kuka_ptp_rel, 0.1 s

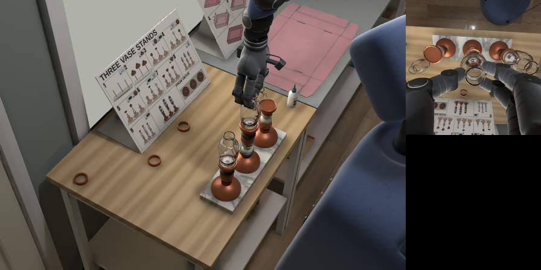R joints 123 42 -115 131 -72 18 69, 575 -193 313, -3 1 -100, -28 96 2, 23, tips 0 -24 176, 15 23 178, -15 20 178. Torso joints 771. Base. Camera -178 660 1399, 50 -45 -74, -66 -75 1

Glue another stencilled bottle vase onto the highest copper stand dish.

PTP_REL {A1 -0.16, A2 -0.02, A3 -0.18, A4 0.04, A5 0.17, A6 -0.28, A7 0.03}
GRIP(7.8)
